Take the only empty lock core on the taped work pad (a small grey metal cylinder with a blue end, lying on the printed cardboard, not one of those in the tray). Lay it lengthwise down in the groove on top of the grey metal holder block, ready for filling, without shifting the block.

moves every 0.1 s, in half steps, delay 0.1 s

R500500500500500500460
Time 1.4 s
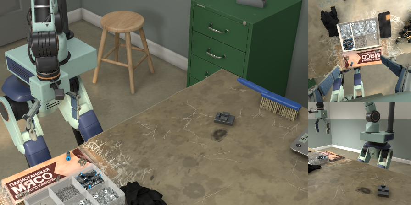C534 R426726560500600500429500430138e413612634

R501504510500504500460
R503512524500512500460
R505528540498522500460
R505548554496530501460
R506566560496536499460
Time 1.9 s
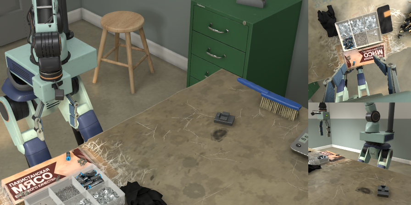C534 R427731566500600499421500439092e413610636

R506576558498538498460
R505582552498538498463
R504586546498538498500
R503582536498536498500
R503574524498532498500
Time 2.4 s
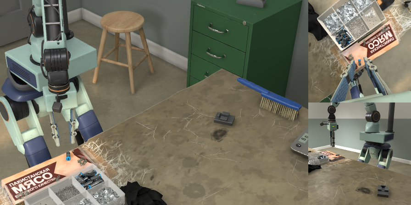C534 R428752580500600497404499470033e417612636

R502558516498524498500
R501538508498512498500
R500520502
R500506500500502500500
hold
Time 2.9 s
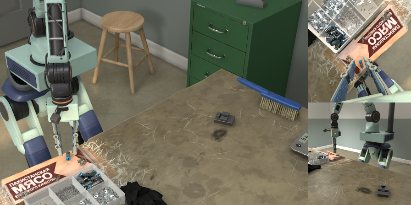C534 R428764583501600495401500485033e422617628

R500500500
hold
R500504500
R500512500500498500500
R500520498500496500500
R500524498500496498500
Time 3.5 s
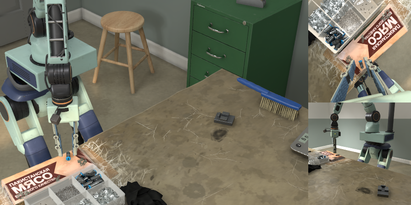C534 R428765583501600495401500485033e422617627

R500524498500496498500
R500524500
R502520500500498500500
R500514500
R500506500
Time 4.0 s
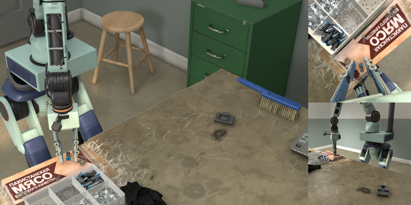C534 R428771583502600495402501482033e422621621

hold
R500500500
R500500500500500500475
hold
R500500500
hold
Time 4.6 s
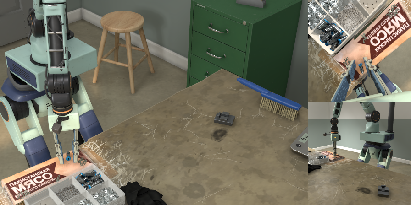C534 R428772583502600495402501482027e422622620

hold
hold
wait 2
R504484501
R513464506
R537446517500498500500
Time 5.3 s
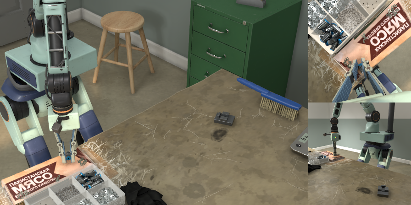C534 R429771583502600495402501482015e422621621

R562440528500494500500
R588442539500490502500
R607450546502486502500
R618460551502480500500
R618468551502476500500
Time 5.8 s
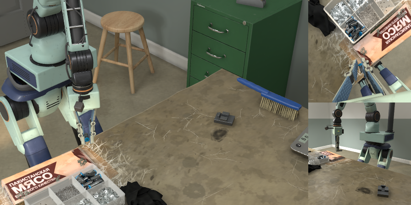C534 R447756591501600495403500475015e428613639

R620474550502472500500
R622478552502470500500
R622484552502470498500
R622486552502470498500
R620490552502472500500
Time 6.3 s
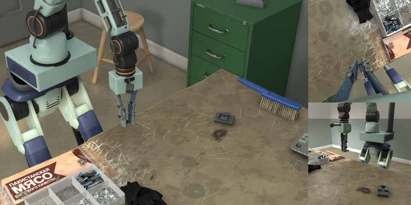C534 R480749606502600497413500451015e437613648

R622494552502472500500
R622498552502470500500
R624498552502470500500
R624500552502470498500
R620506550502470498500
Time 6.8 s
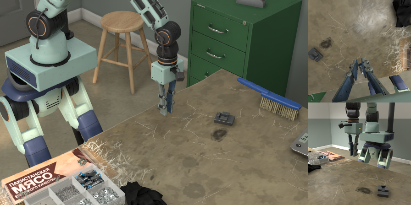C534 R513748620501600499430500429015e452621650

R620510552500470500500
R622512552500472500500
R622516554500472498500
R618522551500474498500
R616530549500478498500
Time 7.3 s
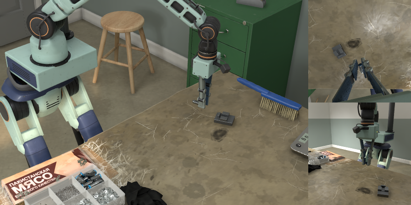C534 R546750635500600500451500413015e471637652

R605536542500482498500
R585542535500488498500
R564546528500494498500
R538542515
R517532506
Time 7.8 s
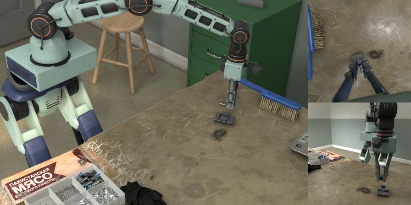C534 R571760646499600500465500407015e487666657

R506514499
hold
hold
hold
R496504501500498500500
R492510503
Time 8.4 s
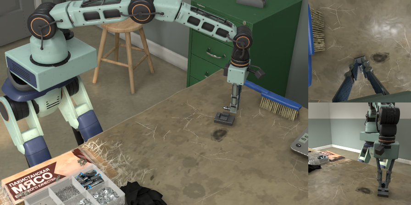C534 R573764646500600500465500406015e489671658

R492514503
R496516503
R498518500500498500500
R498520500
R498520500
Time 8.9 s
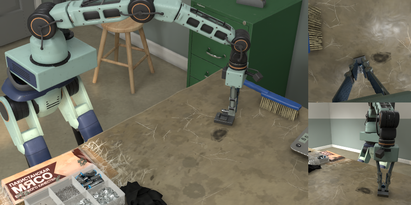C534 R572768647500600500466500406015e489671658

R500518500
R500514500
R502510500
R500508500
R500506500
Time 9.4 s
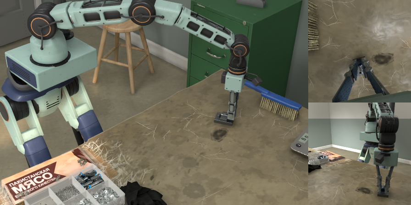C534 R572773647500600500466500406015e489673658

hold
hold
R500500500500500500511
hold
hold
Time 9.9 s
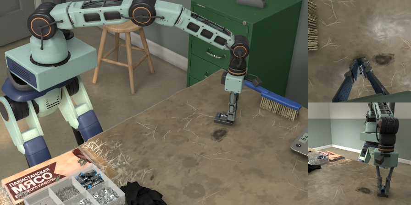C534 R572773647500600500466500406017e489674658

hold
R500500500500500500504
hold
R500498500500500500503
R500486500
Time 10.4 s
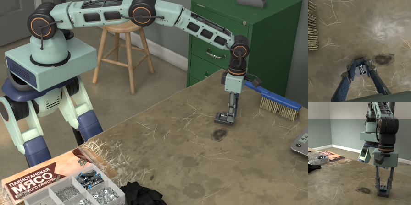C534 R572773647500600500466500406030e489674658

R500472500500500500533
R500450500
R500434500502500500540
R498424500502500500540
R498424498500500500540
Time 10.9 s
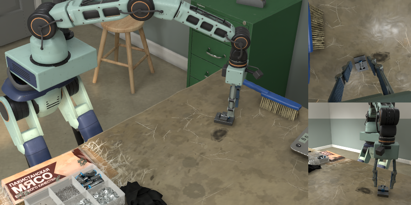C534 R572763647501600501466501406064e488668658

R500426500500500500540
R500436500500500502540
R500452500500500502532
R500470500
R500486500
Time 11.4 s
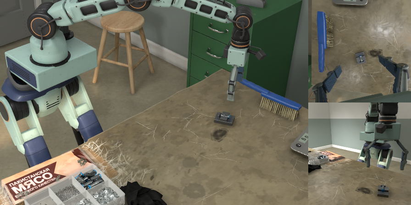C534 R571745647500600501466501406134e485660658

hold
hold
hold
hold
hold
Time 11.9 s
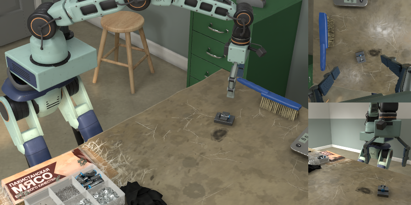C534 R571743647500600501466501406138e485660658

hold
hold
hold
hold
hold
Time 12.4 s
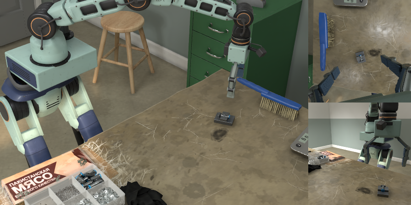C534 R571743647500600501466501406138e485660658

done
